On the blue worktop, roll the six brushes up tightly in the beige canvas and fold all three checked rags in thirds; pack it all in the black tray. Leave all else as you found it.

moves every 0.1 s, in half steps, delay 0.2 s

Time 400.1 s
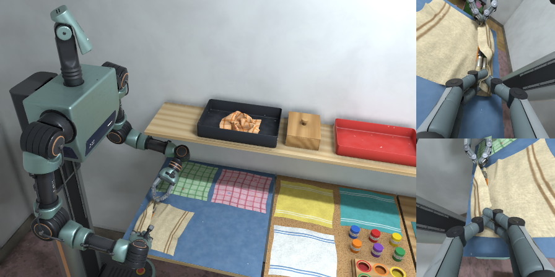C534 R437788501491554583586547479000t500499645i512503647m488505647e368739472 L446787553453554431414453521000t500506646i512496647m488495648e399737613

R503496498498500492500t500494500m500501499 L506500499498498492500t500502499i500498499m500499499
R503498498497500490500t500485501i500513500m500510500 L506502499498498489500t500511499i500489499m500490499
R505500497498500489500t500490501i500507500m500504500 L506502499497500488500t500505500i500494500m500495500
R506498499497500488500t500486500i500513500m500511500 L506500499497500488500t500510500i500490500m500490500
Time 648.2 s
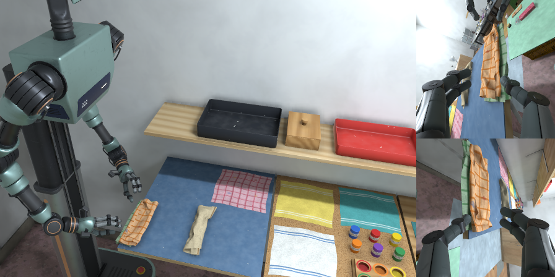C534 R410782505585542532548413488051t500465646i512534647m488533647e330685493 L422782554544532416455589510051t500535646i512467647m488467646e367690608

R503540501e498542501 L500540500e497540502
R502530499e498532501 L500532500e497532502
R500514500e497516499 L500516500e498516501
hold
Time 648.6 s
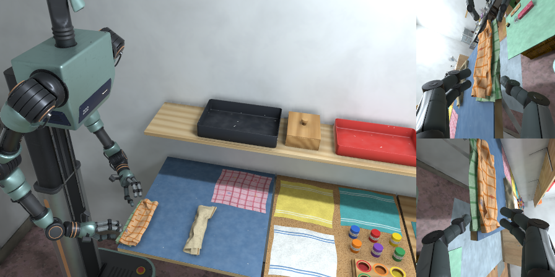C534 R411790505585542532548413488051t500465646i512534647m488533647e330693493 L422790553544532416455589510051t500535646i512467647m488467646e367699608

R500500500
hold
hold
R506504499499500498500t500497500i500504500m500504500 L506502499502500499500t500504500i500496500m500496500
R511508498500500496500 L511504496
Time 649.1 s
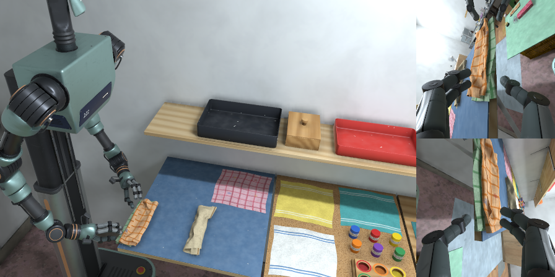C534 R410791505585542532548413488051t500465646i512534647m488533647e330694493 L422791554544532416455589510051t500535646i512467647m488467646e367699608

R518506499t500495500i500506500m500506500 L518502492t500505500i500494500m500494500
R522502499501500502500i500504500 L522500490i500496500
R525500499500498504500 L523500489502500503500
R525500499501498509500t500501500i500499500m500499500 L522500490502500508500t500499500i500501500m500501500
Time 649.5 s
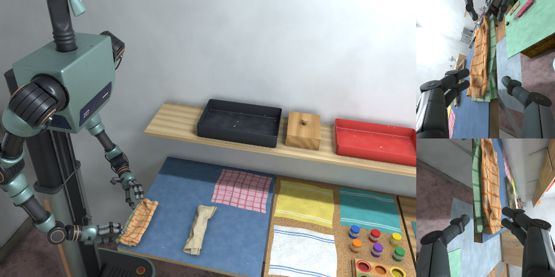C534 R413792505585541532546412488059t500461646i512538647m488538647e333695493 L425792552544533416455589511060t500539646i512462647m488462646e369700607

R520500498504500514500t500506499i500496500m500496500 L519500493504500514500t500495500i500504500m500504500
R512502497506500518500t500503500i500497500m500497500 L514502496506500518500t500497500i500503500m500503500
R508504498504500519500t500504500i500495500m500495500 L508504498506500518500t500495500i500505500m500505500
R506504499505500520500t500503500i500497500m500497500 L504504500504500519500i500502500m500502500
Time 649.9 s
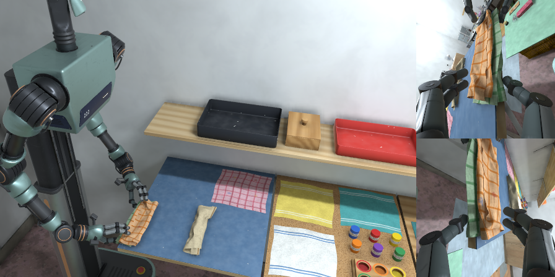C534 R417792505582547533553416487057t500463646i512537647m488537647e333695493 L429792551541538417449585513057t500537646i512463647m488463646e368700607

R504504500505500520500t500509498i500493499m500493499 L504506500505500520500t500492498i500506499m500506499
R502506499506500522500t500505500i500495500m500495500 L503506501505500520500t500495500i500505500m500505500
R502506499506500522500t500504500i500495500m500495500 L502506499505500520500t500496500i500505500
R503504498506500522500t500502500i500498500m500498500 L502506499506500522500t500497501i500504501m500504501
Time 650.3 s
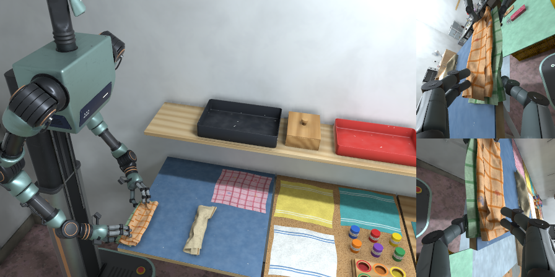C534 R418794504574558535565426484046t500469645i512532646m488532646e332695494 L430794551535546419437576516047t500532645i512467646m488467646e368700607

R504504500505500520500t500508498i500494499m500494499 L503504498505500520500t500500501i500501500m500501500
R503504501504500519500t500502500i500498500m500498500 L503502498504500519500t500495499i500504499m500504499
R502502499503502512500t500507499i500494499m500494499 L502502499t500499500i500502500m500503500
Rt500498501i500500501m500499500 L503500501502500503500t500494498i500504499m500504499
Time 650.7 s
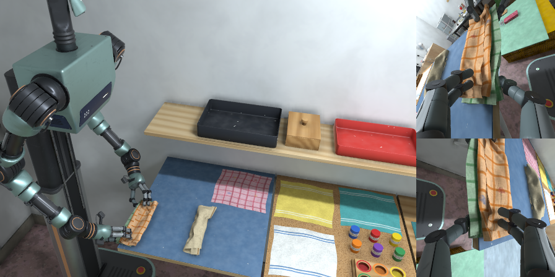C534 R419795504564567538576438482036t500474644i512527646m488527646e332695494 L430795550528554420426565518041t500529646i512471647m488471647e368700607

Rt500497501 L500500500t500501500i500501500m500501500
Rt500496501 Lm500501500
Lm500501501
Rt500499500 L500500500
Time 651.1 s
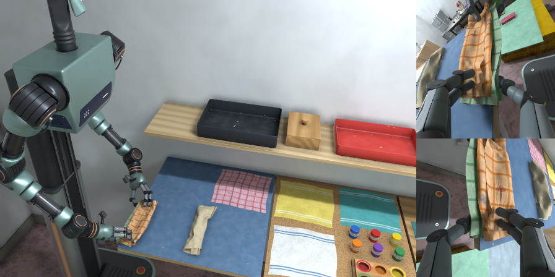C534 R419795504562569538578441481037t500473645i512526647m488527646e332695494 L430795550526556421424562519035t500526645i512474646m488473646e368700607

Rt500501500m500499501 Lm500502500
Rt500501500 L497500499
hold
Rm500498500 Lm500503500
hold
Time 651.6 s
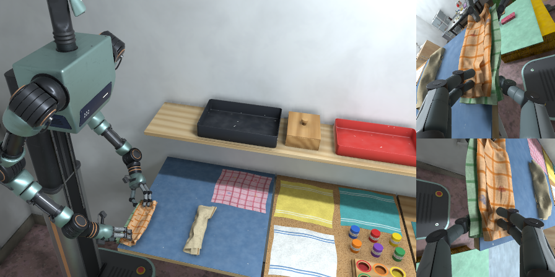C534 R419795504562569538578441481038t500472646i512527647m488528647e332695494 L430795550526556421424562519037t500527645i512474646m488472647e368700607

hold
R500502500t500502499i500497499m500496499 L500502500t500499500i500501500m500503499
R498502501t500506499i500495499m500494499 Lt500495499i500504500m500506499
R497502502499498494500t500501500i500498500m500498500 L496502500499500494500t500500501i500500501m500502499
R492504502496498486500t500505499i500496499m500494498 L492502502495500484500t500496499i500503500m500506499
R490504503495500480500t500504499m500493498 L489504502494500478500t500498501m500504500
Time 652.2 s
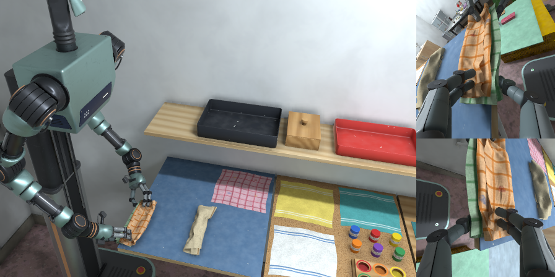C534 R418795504563568538577439481033t500475645i512523646m488527647e332695494 L429796550527555421425564519033t500525645i512476646m488473647e368700607

R490504503495500475500t500505499i500496499 L492504502494500473500t500496500i500505500m500505500
R490504503494500473500t500504499i500496499m500493499 L492502502492500470500t500496501i500504500m500505500
R491504501492500470500t500502501i500497501m500495501 L491502501491500468500t500495500i500504500m500506499
R493502500492500470500t500502502m500497501 L492502502493500467500t500495500i500505500m500506500
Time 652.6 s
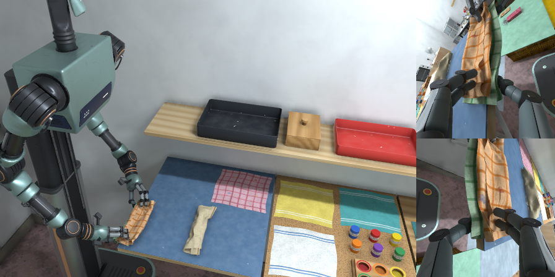C534 R416796505574557535565426484025t500480644i512520645m488523646e332695494 L427796551537544418439578515027t500522645i512479646m488476647e369700607

R495502499493500472500i500498501m500496500 L494502501494500469500t500496500m500506500
R497500499496500481500t500503501i500496501m500494500 L498502501496500481500t500497500i500504500m500505500
Ri500497500 Lt500497499i500502500m500503499
R500500500t500503499i500499500m500498500 Lt500492497i500505498m500507497
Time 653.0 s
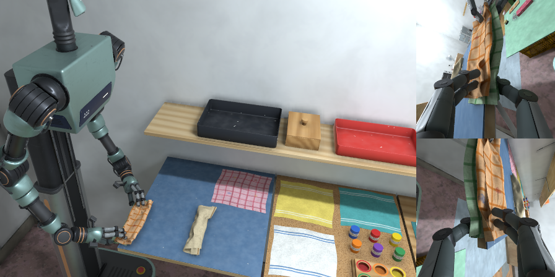C534 R415796505584544533550414488020t500482646i512517647m488520647e336698492 L426796551545532417456589511017t500517646i512484646m488481647e374703605

Rt500501500i500499500m500496500 Lt500499500i500501500m500504499
Rm500495499 Lt500502501
Rm500494499 L500500500i500498501m500504500
Rm500494498
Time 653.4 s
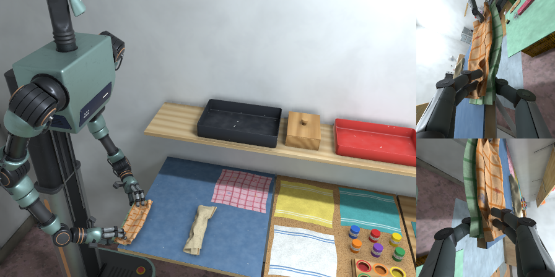C534 R415796505584543533549414488017t500484646i512516647m488519648e336698492 L426796551545532416456589511013t500514645i512486646m488482647e374703605

Rm500494498 Lm500505499
Rt500500499m500493498
Rm500493498 Lm500506499
R500500500500500504500t500498499i500502500m500495498 L500500500500500504500t500502500i500498500m500504499
R498500501504500514500 L499500498505500516500
R497500502506500522500t500496500i500504500m500498498 L497500499507500524500t500504500i500496500m500501499
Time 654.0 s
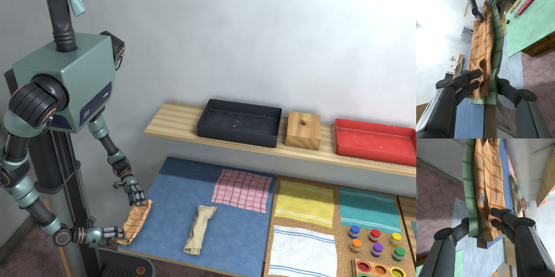C534 R415796505584543533549414488016t500483645i512515647m488517647e336698492 L426796551545532416456589511015t500516646i512485646m488483647e374703606

R494500501505500520500m500498498 L494500501506500522500
R494502501503500512500t500497501i500504500m500499498 L494502501504500514500t500503500i500496500m500501498
R496506500499500498500 L496506500500500500500m500502498
R498508501496500486500i500501500 L498508501496500486500i500499500
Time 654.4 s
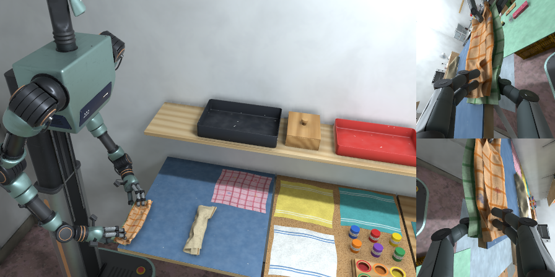C534 R414796505578552535560421486023t500479645i512519647m488520646e332695493 L425796551540541418444582514023t500520646i512481646m488480648e369701607

R500508500496502481500m500496499 L500506500496500481500m500505498
R500506500496502481500t500503499i500498499m500498499 L500504500496500481500t500498500m500503499
R500504500494500482500t500506498i500496499m500496499 L502504499496500481500t500495498i500503499m500505498
R502504499495500484500t500501500i500499500m500501501 L502504499495500484500t500499500i500500501m500501500
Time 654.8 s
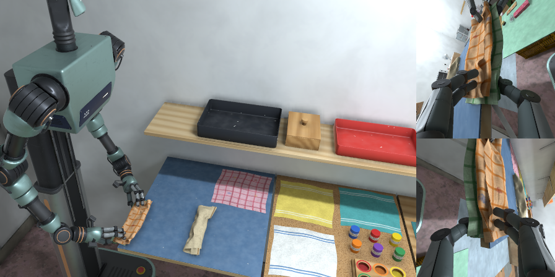C534 R414797506583545533551415487026t500478646i512521647m488522646e336698492 L425797552543535417453587512025t500521646i512480646m488478647e374703605

Rt500503500i500498500m500498500 L502502499497500490500i500501500m500503500
R502500499499500498500t500498501i500501501m500497501
R500500500i500501500m500495500 Lm500504500
Lm500504500
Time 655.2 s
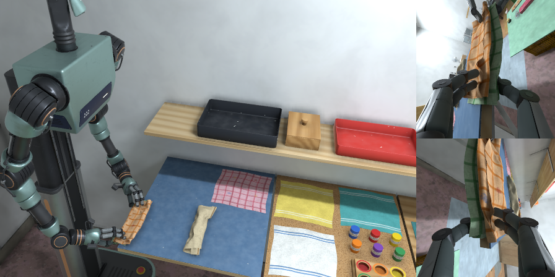C534 R414797505587538532543411489022t500482645i512518646m488523647e339700492 L425798551546528416462592509023t500520645i512481647m488478647e378705604

Rm500495499 Lm500504500
R502500499501500502500t500501500i500499500m500496499 L502500499501500502500t500499500m500503499
R503498501501500506500t500505498i500496499m500495498 L502498499501500506500t500495498i500503499m500505498
R503496501504500514500m500494498 L502496499504500514500i500504499
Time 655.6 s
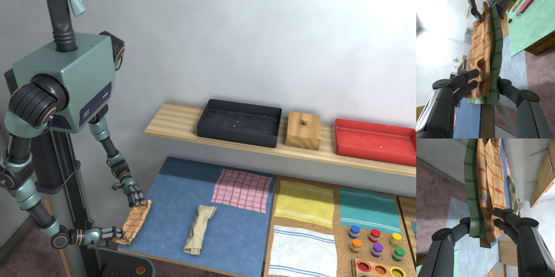C534 R414797505587538532543410490023t500480646i512519646m488522647e339700492 L425797551546528416462592510023t500520646i512481646m488479647e377704604

R500494500507500524500t500503499i500498500m500496499 L500494500507502524500t500497499i500502500m500504499
R498494501508500530500t500496501i500503501m500499500 L498494501506500531500t500504501i500497501m500501500
R497496502508500530500t500493502i500505501m500501500 L497496502507500533500t500507501i500495501m500499500
R496498500507500528500t500491501i500508500m500503500 L497498502508500530500t500509501i500493500m500497500
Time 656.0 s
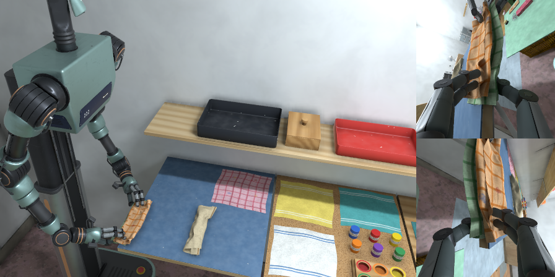C534 R414797505581548533554417487017t500484644i512516646m488521647e334696493 L425797551542537417450586513017t500516644i512484646m488480647e371701606

R497498499506500527500i500506500 L498498501508498526500i500495500m500498499
R497498499505500520500t500495500i500505500m500502499 L497498499505498520500t500506500i500494500m500497499
R497500502505500516500t500496500i500505500m500502499 L496500500503500517500t500504500i500495500m500497499
R497502502503500512500t500494500i500506500m500504499 L496502500504500514500t500506500i500494500m500495499
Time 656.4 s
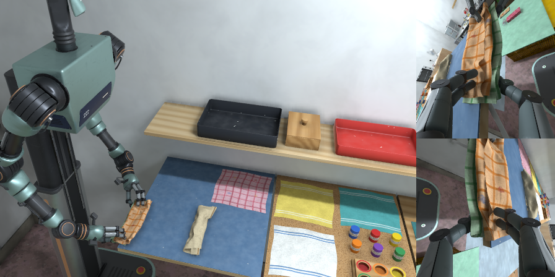C534 R413796506570561536569430483032t500475645i512523646m488526647e330693494 L424796552534549419434573517032t500525645i512477646m488474647e366699608

R496504500m500503499 L496502500
R496506500501500497500t500495500i500505500m500504499 L496504500499500498500t500505500i500495500m500497499
R497508502498500489500m500502500 L498508501497500490500m500498500
R498508501496500486500 L500508500496500486500
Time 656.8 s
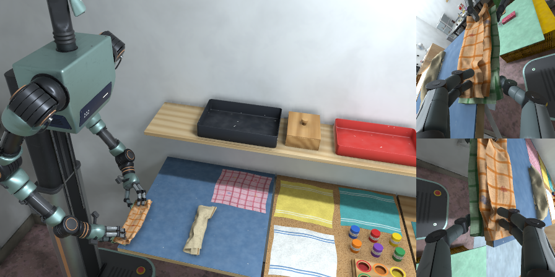C534 R412797506566565537574435482044t500470646i512529647m488533646e330693494 L423797552530553420428568518044t500531645i512471646m488467646e366698608

R500506500497500490500 L500504500498500489500
R502502499t500499500m500497500 Lm500502500
hold
Rm500496500 Lm500503500
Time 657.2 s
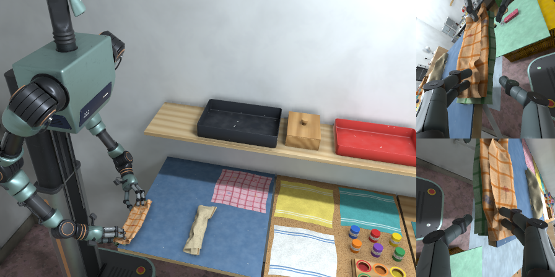C534 R411798506571561536568429484049t500467645i512532647m488536646e331694494 L423798552534549419434573517049t500533645i512468646m488465646e367699607

Rm500495500 Lm500504500
hold
Rm500495500 Lm500504501
R502502499500500496500m500499500 L502502499498500497500m500501500
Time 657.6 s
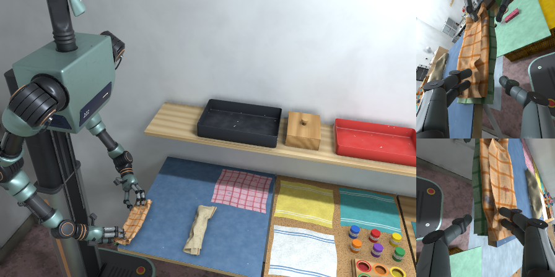C534 R411798506571560536568429484049t500467645i512532647m488535646e331694494 L423798552534549419434573517049t500533645i512468646m488466646e367699607

R503504501498500485500t500504499i500497499m500497499 L503504498495502487500t500496500i500503500m500503500
R504506500495500475500t500502500i500498500m500498500 L505506497493502476500t500499500i500501500m500502500
R508506498492500470500t500504500i500496500m500495500 L508506498494500469500t500496500i500504500m500505500
R510506497492500470500t500504500i500496500 L510504497493500467500t500496500i500504500m500505500
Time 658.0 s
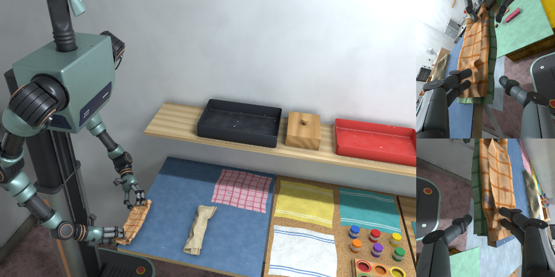C534 R412798506576555535563424485047t500468645i512531646m488534646e333696493 L423798552536544418439578515047t500532645i512469646m488466647e370701607

R508504498495500475500m500495500 L508502498494500473500i500504500m500505500
R505502497495500480500t500503500i500496500m500495500 L506500499495500480500t500496500i500504500m500505500
R505502497494500482500t500502500m500495500 L504502500496500481500m500505500
R504502500495500480500t500504500i500496500m500495500 L504502500496500481500t500496500i500504500m500505500
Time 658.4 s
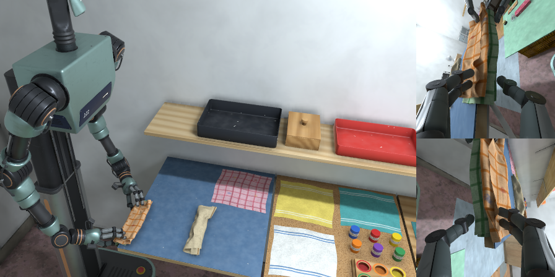C534 R413799506586540533546412488039t500472645i512527646m488531646e340700491 L424799552545531416457590511039t500528645i512473646m488470647e378705604

R506502499495500475500t500504500i500496500m500495500 L506500499494500482500m500506500
R508500498493500476500t500504500i500496500m500495500 L505498497495500484500t500496500i500505500
R506496499496500486500t500504500i500496500m500495500 L505496497t500496500m500506499
R503494501501500497500t500504500i500496500m500495500 L502496499t500496500i500505500m500506499
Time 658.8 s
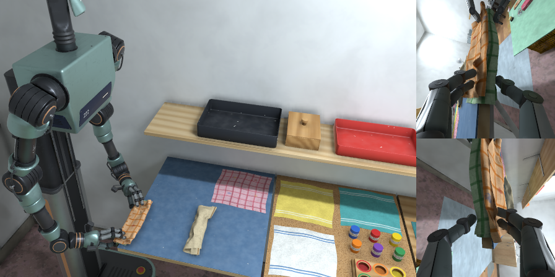C534 R415799505591527531530405492031t500476645i512523646m488527647e352706488 L425799552549522415470595507031t500524645i512477646m488474647e388708602

R498492501502500508500t500504500i500496500m500495500 L498494501499502503500t500496500i500504500m500506499
R498490501504500514500t500501500i500496500m500494500 L498492501501500506500t500496500i500505500m500505500
R497490502505500516500t500500499i500496501m500494500 L497492502502500508500t500496500m500505500
R498492501503500512500i500496500m500494499 L498494501t500496500i500504500m500505500
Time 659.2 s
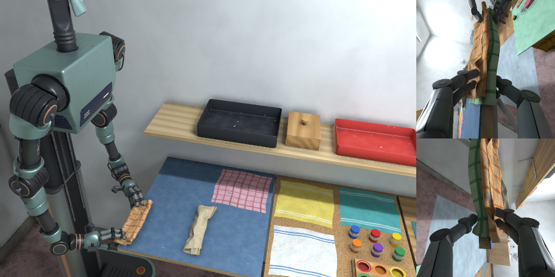C534 R415798505591527531530405493026t500478646i512519646m488522647e346703490 L426798551548521415471596507022t500519645i512482646m488479647e384707603

R499494498t500499500m500494499 L500496500499500498500t500497500m500505500
R500498500499500498500t500504500i500498499m500497499 L499498498499500494500t500495500i500505500m500506500
R494504501498500492500t500501501i500498500m500498500 L497502499498500489500t500495500i500505500m500506500
R494504501498500489500t500505500i500495500m500495500 L496502500498500489500t500495500i500505500m500506499
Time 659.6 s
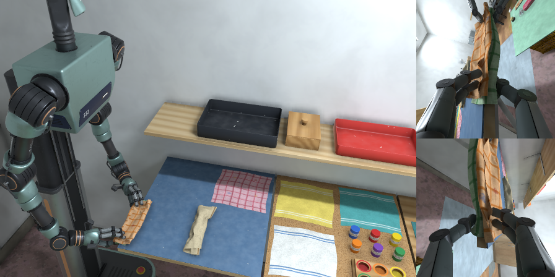C534 R414796505589532531537407491021t500477645i512515647m488517647e342701491 L425797551548522415470595508013t500515645i512486646m488483647e382706603

R497500499t500505500 L498500501t500495500i500505500m500508499
Rt500506500i500495500m500493499 Lt500495500i500505500m500504499
Rt500505500i500495500m500493499 L498500501t500494500i500506500m500503499
R498500501t500505500i500495500m500492499 Lt500493499i500507499
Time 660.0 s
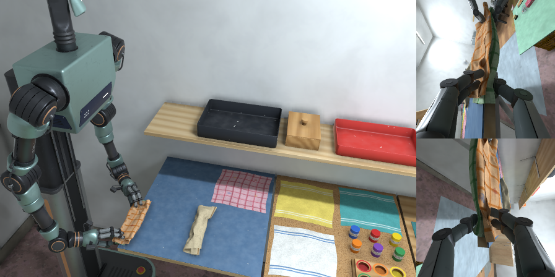C534 R414797505591528531531405492014t500483645i512511647m488516648e345703490 L425797552549518415476597507006t500511646i512490647m488485648e386707602

Rt500505500i500494500m500497499 Lt500499499i500509498
Rt500505500i500493499 Lt500493497i500508497m500508497
Rt500506500i500492499 Lt500488494i500512495m500513496
Rt500507499i500496498 Lt500481491i500515493m500517494
